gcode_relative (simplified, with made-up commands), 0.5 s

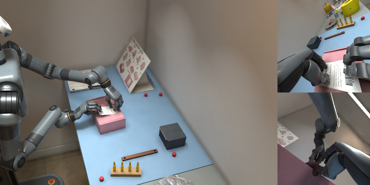R 490 -19 966, 93 -8 -37, 37 -3 93, 17, tips 17 29 123, 25 62 125, 6 63 124, -14 62 121. L 584 -12 953, 1 -1 -100, -62 79 -1, 16, tips 17 -30 123, 25 -62 125, 6 -63 124, -14 -63 121. Base. Camera 228 -1274 2059, 30 74 -60, 94 -35 4

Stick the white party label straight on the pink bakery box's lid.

T1 G91 G1 X-16.6 Y-0.8 Z-0.5 A0.0 B-0.2 C-0.1 S18.8
T1 M100 (thumb) -0.5 1.6 0.0
T1 M100 (ring) 0.1 0.9 0.0
T2 G91 G1 X0.0 Y0.0 Z0.0 A0.0 B0.0 C0.0 S15.8
T2 M100 (thumb) 0.5 -1.1 1.0
T2 M100 (index) 0.0 -1.0 0.1
